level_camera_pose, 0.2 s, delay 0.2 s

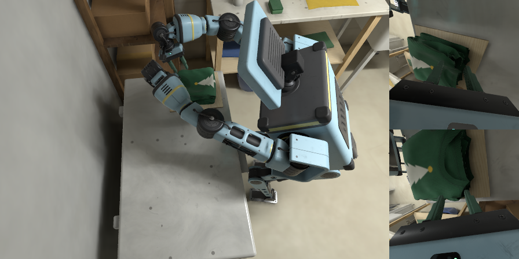R -93 998 880, 39 90 -22, -92 37 -10, 48. L -103 996 742, 40 90 20, -92 40 3, 48. Base. Camera 1940, -2 88 48, 100 3 0
R477750470539590478408537490048 L474749435540590520408540503048 B500500500

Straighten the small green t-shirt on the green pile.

R476744470531592478405530490048 L473743435532593519405532503048
